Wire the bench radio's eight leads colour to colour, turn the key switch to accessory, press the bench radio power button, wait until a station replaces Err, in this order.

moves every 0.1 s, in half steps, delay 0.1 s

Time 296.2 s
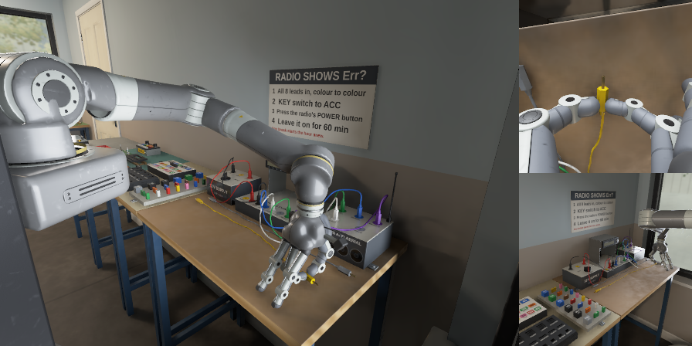C517 R526609395500600500416500446005t500481658i530607670m500509660r470609670e454510456

R420500444499504502500i500492504m500491496r500501499e485506506
R418502442i500493504r500497502e484510508
R420504446499504502500i500494503m500491495r500494504e490510503
R434506462e490510503
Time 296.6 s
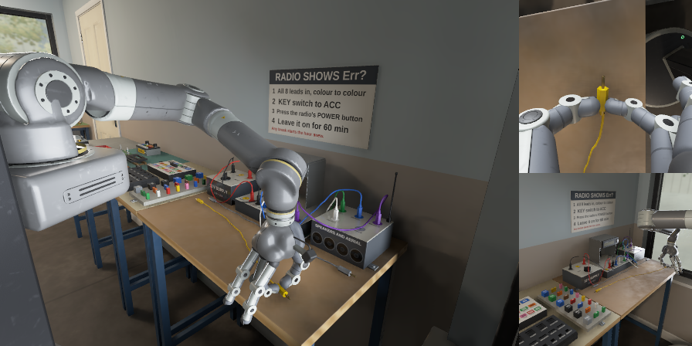C517 R511609384500600500415500447005t500481658i530599674m500509661r470610669e451511458

R451512478
R473518492
R490518500
hold
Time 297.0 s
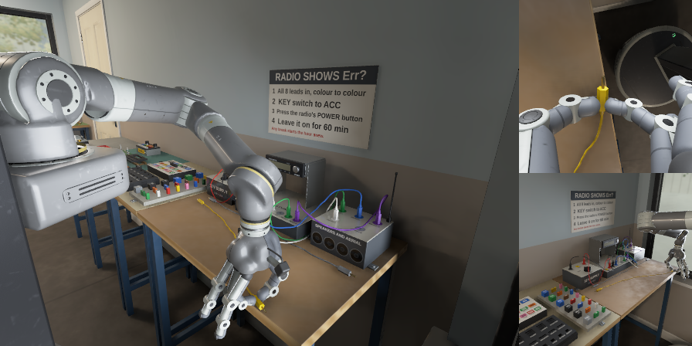C517 R499612378500600500414500449005t500481658i530596676m500509661r470605672e449514458

hold
R500504500t500504499m500494497
Rt500501500m500498499
R498504499501500498500t500499500m500501500
